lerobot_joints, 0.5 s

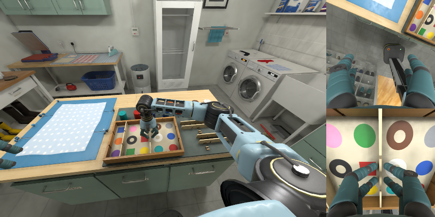R joints 69 33 -77 89 -107 92 -16, 500 -137 54, -2 -2 -100, -33 -94 2, 12, tips 19 -14 131, 19 14 131, -19 14 131, -19 -14 131. L joints 134 67 -103 112 -63 109 -42, 383 287 339, 0 0 -100, 0 -100 0, 112, tips 19 66 131, 19 -66 131, -19 -66 131, -19 66 131. Torso joints 734. Base. Head -26 41. Camera 129 -37 582, 67 -34 -66, -45 -90 0
{"right_j1.pos": 68.9, "right_j2.pos": 33.4, "right_j3.pos": -77.1, "right_j4.pos": 89.5, "right_j5.pos": -107.5, "right_j6.pos": 91.9, "right_j7.pos": -16.4, "right_grip.pos": 10, "right_thumb_x.pos": 18.6, "right_thumb_y.pos": -14.0, "right_thumb_z.pos": 131.2, "right_index_x.pos": 18.6, "right_index_y.pos": 13.8, "right_index_z.pos": 130.8, "right_middle_x.pos": -18.6, "right_middle_y.pos": 14.2, "right_middle_z.pos": 130.9, "right_ring_x.pos": -18.6, "right_ring_y.pos": -14.1, "right_ring_z.pos": 130.8, "left_j1.pos": 134.3, "left_j2.pos": 67.1, "left_j3.pos": -103.4, "left_j4.pos": 112.0, "left_j5.pos": -63.3, "left_j6.pos": 108.9, "left_j7.pos": -42.5, "left_grip.pos": 100, "left_thumb_x.pos": 18.6, "left_thumb_y.pos": 66.1, "left_thumb_z.pos": 131.0, "left_index_x.pos": 18.6, "left_index_y.pos": -66.1, "left_index_z.pos": 131.1, "left_middle_x.pos": -18.6, "left_middle_y.pos": -66.1, "left_middle_z.pos": 131.1, "left_ring_x.pos": -18.6, "left_ring_y.pos": 66.1, "left_ring_z.pos": 131.0, "t1.pos": 734.1, "forward.pos": 0.0, "left.pos": 0.0, "turn_left.pos": 0.0, "pan.pos": -26.5, "tilt.pos": 41.2}

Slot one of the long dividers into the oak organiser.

{"right_j1.pos": 72.5, "right_j2.pos": 44.4, "right_j3.pos": -70.6, "right_j4.pos": 97.4, "right_j5.pos": -101.2, "right_j6.pos": 99.5, "right_j7.pos": -1.8, "right_grip.pos": 12, "right_thumb_x.pos": 18.6, "right_thumb_y.pos": -14.6, "right_thumb_z.pos": 131.3, "right_index_x.pos": 18.6, "right_index_y.pos": 14.3, "right_index_z.pos": 131.1, "right_middle_x.pos": -18.6, "right_middle_y.pos": 14.7, "right_middle_z.pos": 131.5, "right_ring_x.pos": -18.6, "right_ring_y.pos": -14.9, "right_ring_z.pos": 131.4, "left_j1.pos": 134.3, "left_j2.pos": 67.0, "left_j3.pos": -103.4, "left_j4.pos": 112.1, "left_j5.pos": -63.3, "left_j6.pos": 108.8, "left_j7.pos": -42.4, "left_grip.pos": 100, "left_thumb_x.pos": 18.6, "left_thumb_y.pos": 66.1, "left_thumb_z.pos": 131.0, "left_index_x.pos": 18.6, "left_index_y.pos": -66.1, "left_index_z.pos": 131.1, "left_middle_x.pos": -18.6, "left_middle_y.pos": -66.1, "left_middle_z.pos": 131.1, "left_ring_x.pos": -18.6, "left_ring_y.pos": 66.1, "left_ring_z.pos": 131.0, "t1.pos": 734.0, "forward.pos": 0.0, "left.pos": -0.1, "turn_left.pos": 0.0, "pan.pos": -26.5, "tilt.pos": 41.2}
